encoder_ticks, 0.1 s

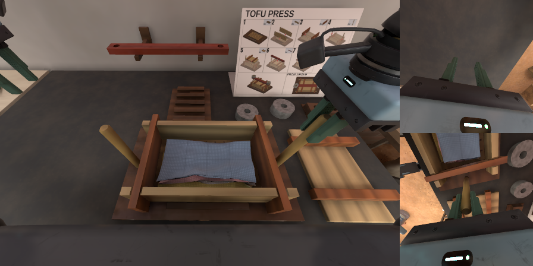R joints 146 54 -83 128 115 -100 -12, 381 -214 193, -2 0 -100, 100 -1 -2, 19. L joints 142 64 -83 93 99 -112 -60, 509 416 212, -1 -1 -100, -100 2 1, 40. Torso joints 267. Base. Head 0 55. Camera 228 0 406, 57 0 -82, 0 -100 0
3710,2658,1105,3508,3362,906,1914,19,3662,2776,1106,3103,3179,779,1367,40,267,0,0,2048,2047,2673

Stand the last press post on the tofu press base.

3700,2661,1101,3515,3350,913,1915,0,3662,2776,1106,3103,3179,779,1367,40,267,0,0,2048,2047,2673
